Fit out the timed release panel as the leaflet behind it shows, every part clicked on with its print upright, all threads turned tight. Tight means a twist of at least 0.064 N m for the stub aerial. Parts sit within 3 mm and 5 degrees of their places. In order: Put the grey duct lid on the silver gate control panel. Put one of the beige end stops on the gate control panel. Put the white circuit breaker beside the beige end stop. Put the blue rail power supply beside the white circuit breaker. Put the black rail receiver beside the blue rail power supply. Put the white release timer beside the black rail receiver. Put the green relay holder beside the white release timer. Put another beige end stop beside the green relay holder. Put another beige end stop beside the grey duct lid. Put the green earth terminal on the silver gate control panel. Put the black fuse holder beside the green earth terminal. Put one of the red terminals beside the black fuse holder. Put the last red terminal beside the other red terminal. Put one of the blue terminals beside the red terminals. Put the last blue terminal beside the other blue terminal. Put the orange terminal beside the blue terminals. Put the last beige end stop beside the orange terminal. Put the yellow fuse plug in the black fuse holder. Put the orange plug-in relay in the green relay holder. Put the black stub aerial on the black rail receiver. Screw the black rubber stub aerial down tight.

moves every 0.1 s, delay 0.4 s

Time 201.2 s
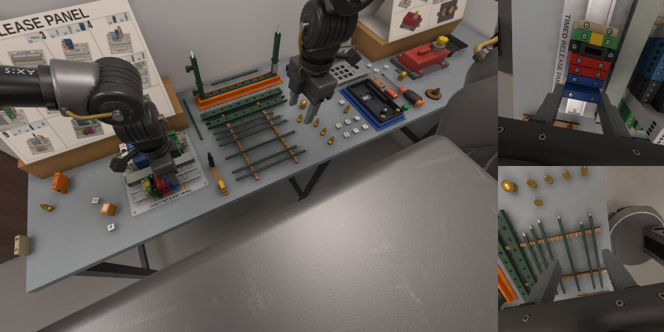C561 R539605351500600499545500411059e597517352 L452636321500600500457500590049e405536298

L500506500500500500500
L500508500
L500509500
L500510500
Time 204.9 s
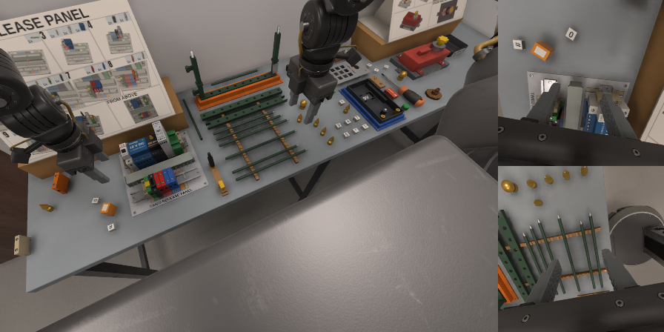C561 R539605351500600499545500411059e597516352 L408627320501600500468501595059e378529276

L455507498501503501500e487514486
L462506498500503501500e492509491
L473504499
R501500500 L484502500500501500500
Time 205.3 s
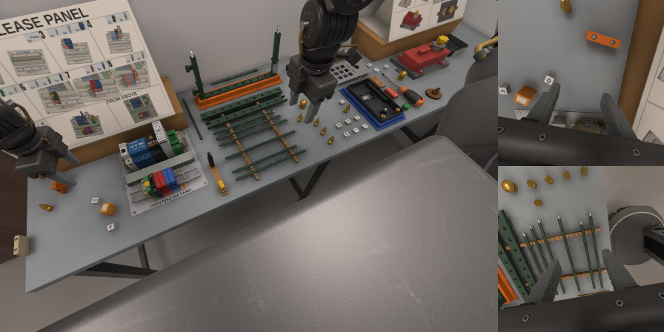C561 R539605351500600499545500411059e597516352 L385630319501600499474501597059e371530268

L493501500
hold
L500500500
hold
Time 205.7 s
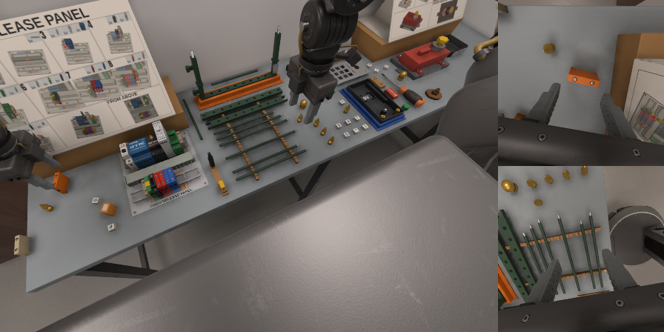C561 R539605351500600499545500411059e597516352 L371632318501600499478501597059e367534264

hold
hold
hold
L501500500
